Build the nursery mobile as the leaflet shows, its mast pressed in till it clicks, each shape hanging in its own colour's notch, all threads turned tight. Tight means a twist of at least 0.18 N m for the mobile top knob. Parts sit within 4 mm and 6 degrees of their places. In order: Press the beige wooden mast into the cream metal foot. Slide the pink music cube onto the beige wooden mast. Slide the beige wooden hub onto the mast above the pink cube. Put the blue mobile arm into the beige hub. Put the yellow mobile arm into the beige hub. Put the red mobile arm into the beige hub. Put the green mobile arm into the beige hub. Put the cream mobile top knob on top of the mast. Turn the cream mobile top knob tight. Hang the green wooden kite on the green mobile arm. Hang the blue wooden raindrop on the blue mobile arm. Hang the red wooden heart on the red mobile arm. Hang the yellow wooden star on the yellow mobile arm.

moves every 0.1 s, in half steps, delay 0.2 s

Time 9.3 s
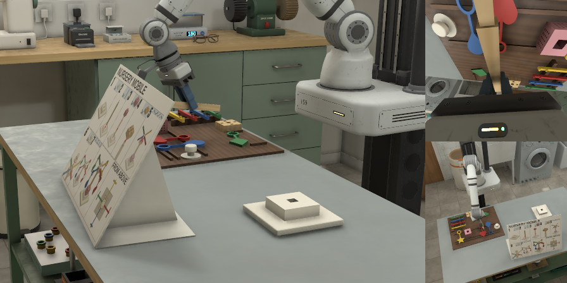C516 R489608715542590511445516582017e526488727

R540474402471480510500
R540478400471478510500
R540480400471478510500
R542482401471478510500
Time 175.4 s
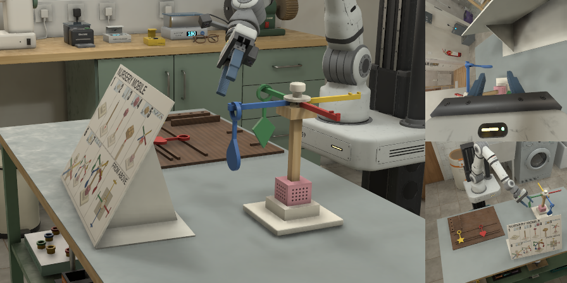C516 R509575617479562424467568565048e573486721

R473542603506494511500
R474544601508494512500
R474548601507494514500
R474550599509492516500
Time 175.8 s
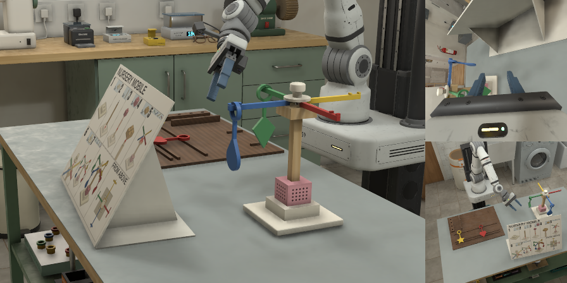C516 R505582637478563425460564566048e572485727

R474550599511490517500
R474550599510490519500
R472550598512490521500
R472550598511488523500
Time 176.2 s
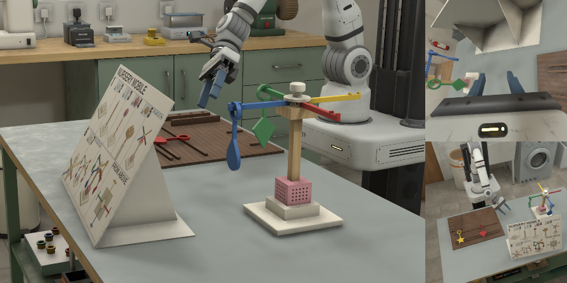C516 R499593658475564428450555566048e568486731

R474552599513488525500
R472552598512488527500
R472550598514486528500
R472550598514484528500
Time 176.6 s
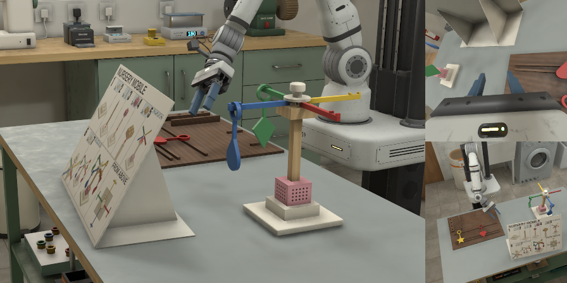C516 R493605682469565431434538565048e558488737

R472550598514484528500
R473546596514486528500
R473542588514486528500
R479532567511490523500
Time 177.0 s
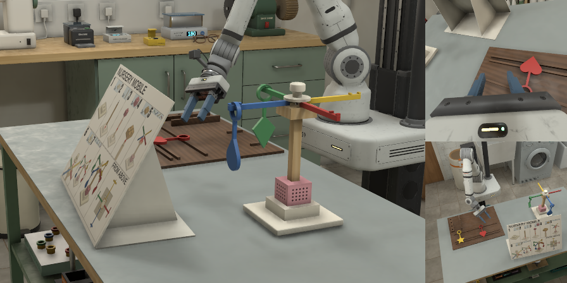C516 R487615703464565433421517559048e547493746

R487520542507494514500
R496508520
R499502506502500502500
hold
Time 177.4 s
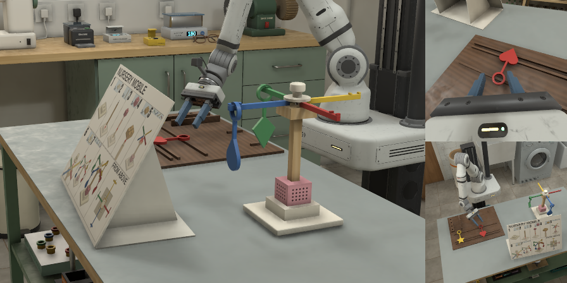C516 R483621716459564435416502555048e541497752

hold
R497514493
R492528488
R489534485
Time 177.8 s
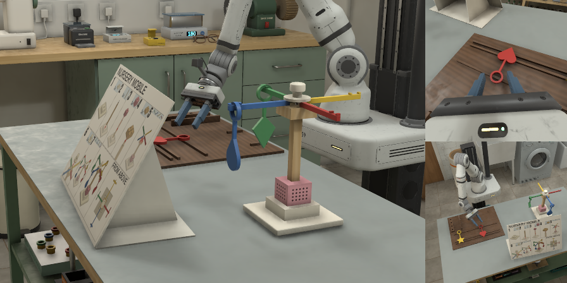C516 R483622716458564435416501555048e540498751

R491530486
R496516491
R498506498
hold
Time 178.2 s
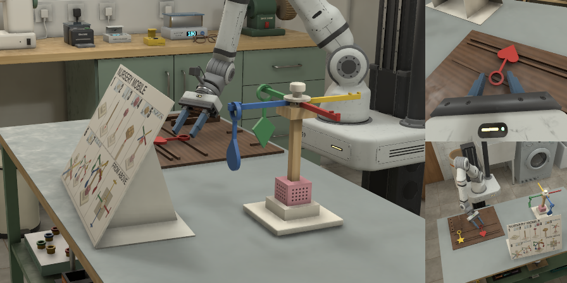C516 R481628713459564435416501555048e534502750

R500500500500498500476
hold
hold
hold
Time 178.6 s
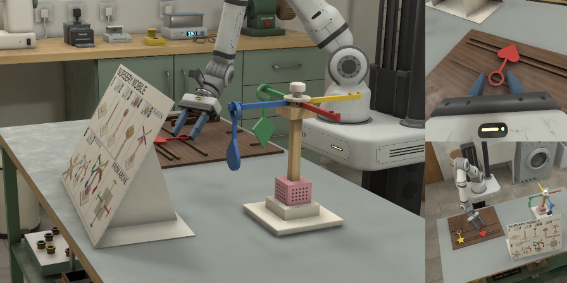C516 R481629713459564435416501554043e533502750

hold
hold
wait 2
R500484500
R502464498498502498500
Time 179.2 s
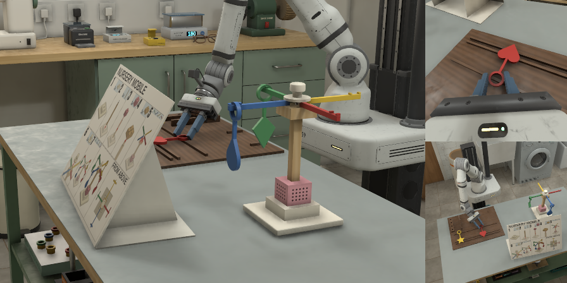C516 R481629713459564435416501554035e533502750

R515438487496502489500
R528420473492502480500
R544418458491502476500
R559426445490502473500
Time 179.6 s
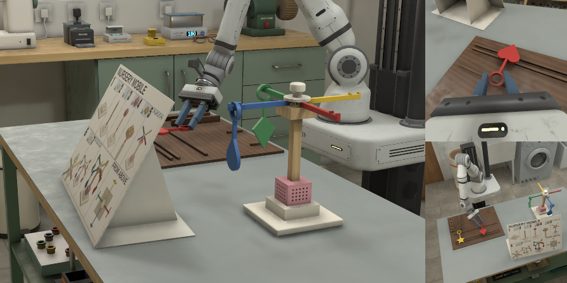C516 R483619711462565434417507555035e540497749

R567436435492504472500
R574444432494504472500
R577452431494506472500
R577458429496506472500
